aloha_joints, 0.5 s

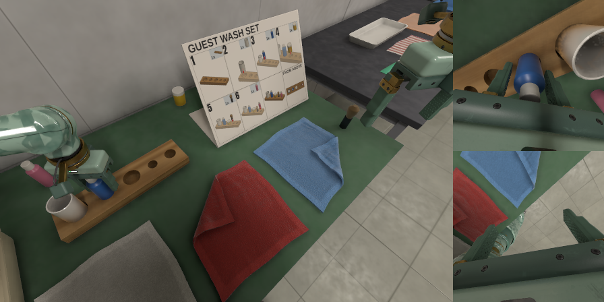R joints 116 64 -90 113 -121 126 -3, 432 -310 1081, 0 0 -100, 15 -99 0, 110. L joints 93 67 -105 117 104 -87 79, 408 321 861, -1 0 -100, -3 100 0, 52. Torso joints 302. Base. Head 0 52. Camera 155 0 1331, 62 0 -79, 0 -100 0
[1.622, 1.176, -1.836, 2.048, 1.814, -1.518, 1.381, 0.48, 2.017, 1.114, -1.573, 1.974, -2.119, 2.197, -0.048, 1.00, 0.302, 0.000, 0.000, 0.000, 0.000, 0.908]

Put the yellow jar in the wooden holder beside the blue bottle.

[1.855, 1.249, -1.835, 2.124, 2.062, -1.719, 1.455, 0.48, 2.020, 1.114, -1.573, 1.975, -2.119, 2.201, -0.048, 1.00, 0.301, 0.000, 0.000, 0.000, -0.002, 0.908]
